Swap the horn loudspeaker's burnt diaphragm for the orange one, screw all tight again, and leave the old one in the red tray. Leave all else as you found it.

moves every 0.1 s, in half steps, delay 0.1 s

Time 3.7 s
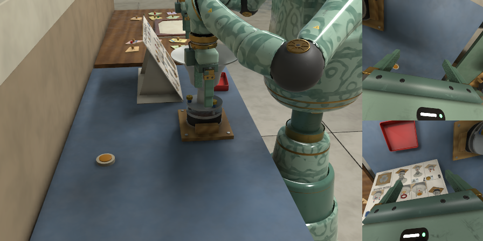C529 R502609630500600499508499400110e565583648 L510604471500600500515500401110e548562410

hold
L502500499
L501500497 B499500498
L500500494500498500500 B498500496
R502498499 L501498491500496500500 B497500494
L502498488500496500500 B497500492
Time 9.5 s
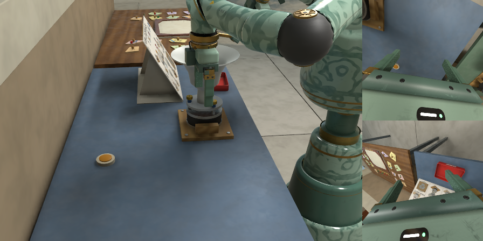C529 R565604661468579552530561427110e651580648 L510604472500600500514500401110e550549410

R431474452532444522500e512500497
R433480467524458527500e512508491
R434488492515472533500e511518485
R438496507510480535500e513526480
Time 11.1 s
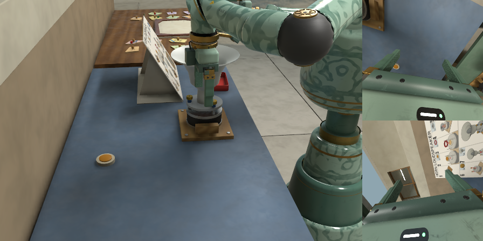C529 R534590643400494498494599510110e661590637 L510604472500600500514500401110e550549410

R528452450579458531500
R533460442586458532500
R536472419607452537500
R542492399631444542500e485466534
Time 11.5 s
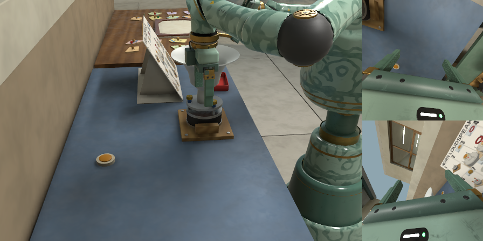C529 R540582631409486460462569561110e662588640 L510604472500600500514500401110e549549410

R549518401643438546500
R560546422641434547500
R568566454634430544500
R571576484625428538500
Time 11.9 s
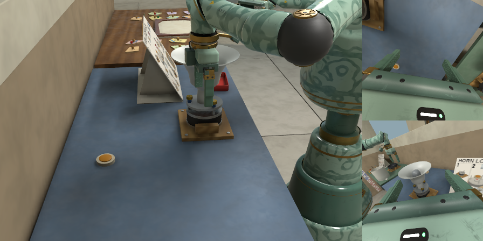C529 R552590614437522425422480559110e659579647 L510604472500600500514500401110e549549410

R571576517614426532500
R569572544605426525500
R565562565595428518500e490460523
R560550580587432513500e492466518
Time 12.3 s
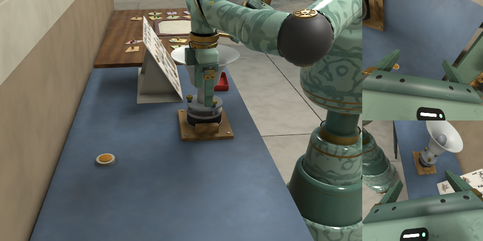C529 R566605622467569435418445483110e657569653 L510604472500600500514500401110e549549410

R555536588578436506500e493466516
R549522590569440500500e495464515
R542512589561446497500e496470512
R538504584553454494500e496474510
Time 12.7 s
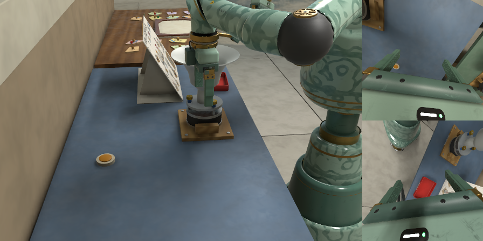C529 R576611640487594467439466428110e656563656 L510604472500600500514500401110e550549410

R532496575545460493500
R526492565538468491500
R521490552531474492500
R516492541523482493500
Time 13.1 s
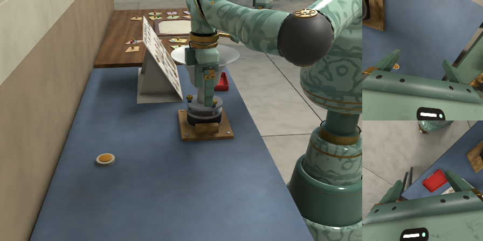C529 R582610654497600493459492409110e656558658 L510604472500600500514500401110e550549410

R511494528515488494500
hold
R501498504504498499500
hold
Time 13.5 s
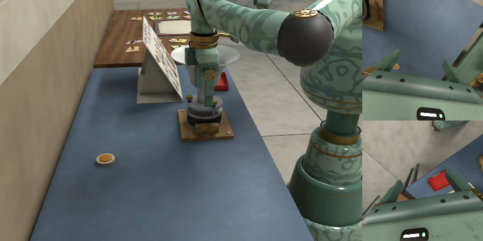C529 R584609658500600500464500407110e656557658 L510604472500600500514500401110e550549410

hold
hold
R502502499 L500502500
R502512499e502492506 L500512500e498510501
R500526500e499492509 L500526500e497524499
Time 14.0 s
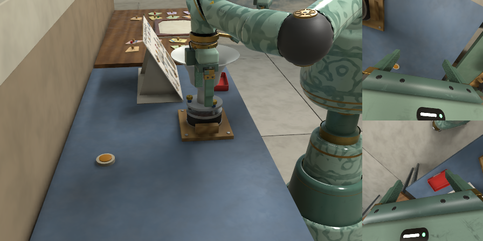C529 R584609658500600500464500407110e656556658 L510605472500600500514500401110e549550410

R500540500e499502509 L500540500e497536499
R500550500e499514507 L500550500e497540499
R502554499e498524505 L500552500e497542499
R502548499e498526505 L500546500e496540500
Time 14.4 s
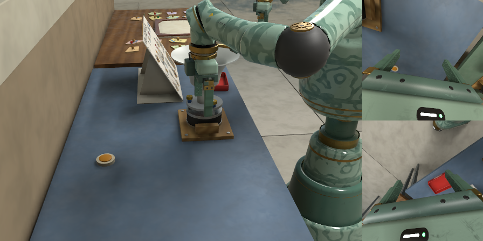C529 R584619658500600500464500407110e656559660 L510614472500600500514500401110e549558410

R500544500e496526506 L500544500e496540500
R500546500499500498500e496528506 L502546499e496542500
R500546500e495528504 L500548500e496544500
R500542500e497526503 L500544500e496540500
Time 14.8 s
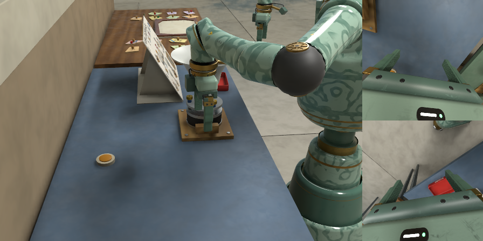C529 R583629658501600500464500407110e655565661 L510624472500600500514500401110e548567409

R502538499e499524503 L500538500e496538500
R501538497e499522503 L502538499e496536500
R499538498e497520503 L502538499e497536499
R500534500e499518503 L502534499e497532499
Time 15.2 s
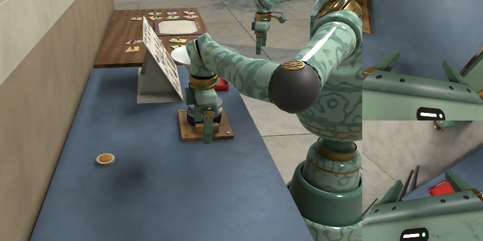C529 R584637658501600500464501407110e654570662 L510633472500600500514500401110e548574409

R500530500e499514503 L502530499e497530497
R502522499498500501500e501508502 L502520499e497526497
R500506500499500503500e503502501
Re503498501
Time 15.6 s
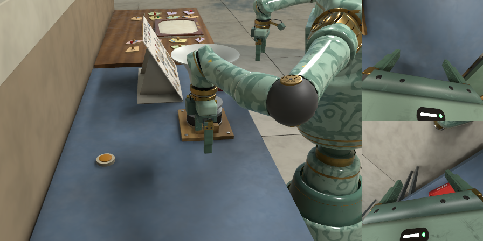C529 R583643658500600500464500407110e654572662 L510638472500600500514500401110e547579409

hold
hold
hold
L500484500500522500500
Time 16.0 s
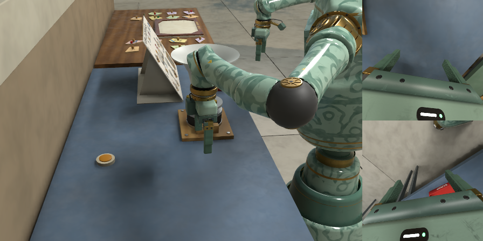C529 R583642658500600500464500407110e654571662 L511638472500600500514500401110e547579409

L500464500498548501500
L501440502498578501500
L503426503499598498500
L502420506499610498500
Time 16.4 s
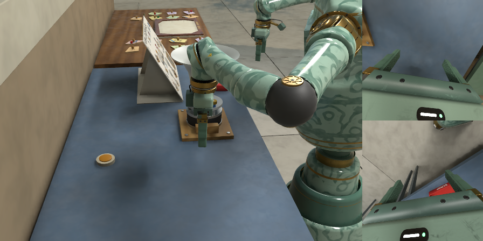C529 R583642658500600500464500407110e654571662 L511629472500600500474500404110e546578409

L501420508500612500500
L501424513500614500500
L501426514500614500500
L501432519500614500500e468486523
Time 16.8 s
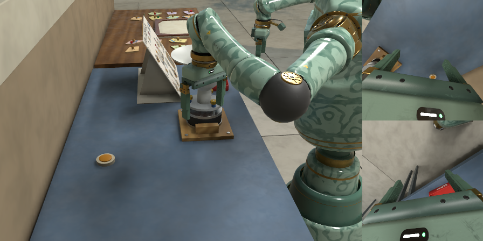C529 R583643658500600500464500407110e654571662 L511612474500600500412500453110e542577412

L503436525500614500466e468472523
L504444531500614500500e466464529
L505452539500612500500e465464531
L504466554500612500500e461466537
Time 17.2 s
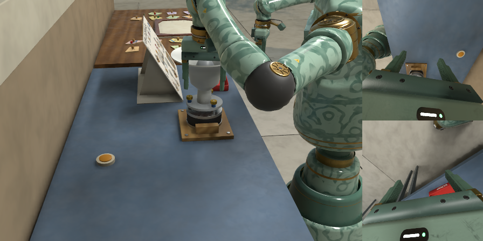C529 R583643658500600500464500407110e654572662 L511600479500600500406500534076e535571417

L506478569500612500500e456462547
L506490579501614502500e454466557
L506496586501614502500e454472562
L505500588501614502500e454478568
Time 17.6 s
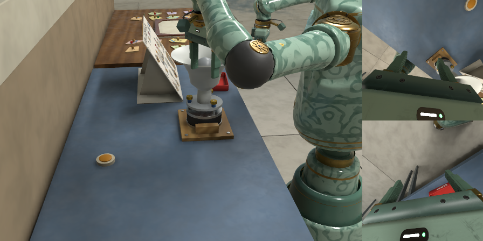C529 R583643658500600500464500407110e654571662 L512596494500600500460500592076e526564429

L506500590502614499500e454488574
L506500590502614499500e456498580
L506500590503612501500e462500582
L508500590503614501500e467500584
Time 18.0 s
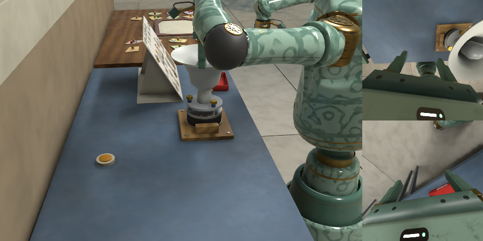C529 R583643658500600500464500407110e654571662 L513596513500600499541501591076e517561445

L508500590503614501500e472502587
L506500590503614501500e477506589
L506500590502614499500e482506591
L508500590502614499500e488506589
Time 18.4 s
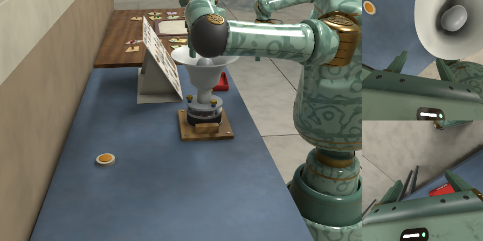C529 R583642658500600500464500407110e654571662 L515595531500600499595500532076e512561464

L506500590503614501500e493510591
L506500590503614501500e498520593
L506502586502610499500
L505502571504588499500
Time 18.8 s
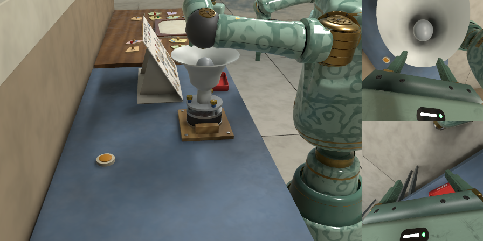C529 R583642658500600500464500407110e654571662 L516595550500600499588500452076e511564484

L503502551504564500500
L501500525503534501500
hold
hold
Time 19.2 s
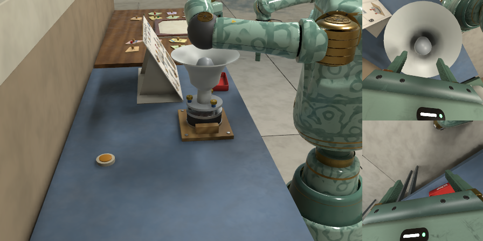C529 R583643658500600500464500407110e654571662 L517596559500600500563500422076e512567491

hold
L500500500
hold
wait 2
L501510497
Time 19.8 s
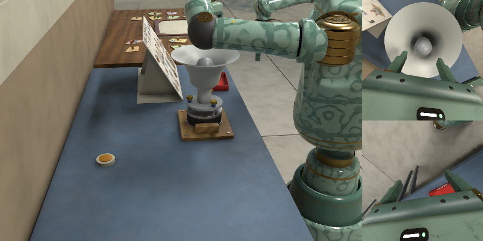C529 R583643658500600500464500407110e654571662 L517596559500600500563500422076e512567491

L501522497
L501530497
L501534497
L503540497
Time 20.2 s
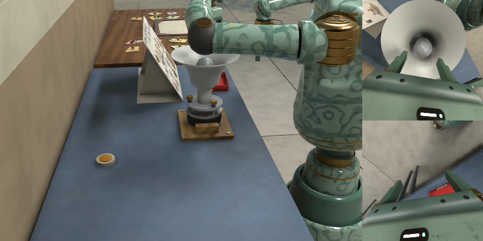C529 R583643658500600500464500407110e654571662 L517601559500600500563500422076e512573491

L501544497
L501552497
L502560499
L502556499
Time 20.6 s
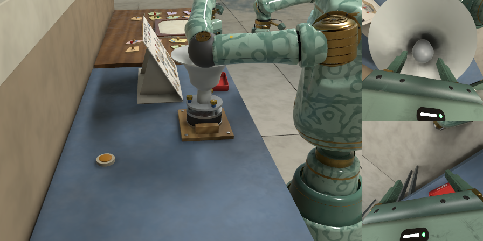C529 R583643658500600500464500407110e654571662 L517612558500600500563500422076e513582490

L500544500
L500532500
L500526500
hold
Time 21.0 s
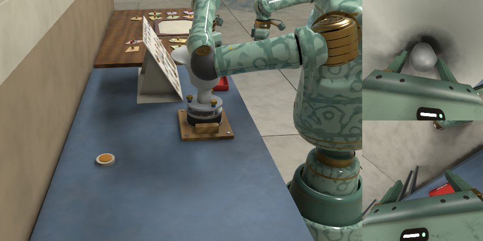C529 R583643658500600500464500407110e654571662 L517620558500600500563500422076e514590489

L501504497
hold
L502500499500500500460
L500500500500500500460
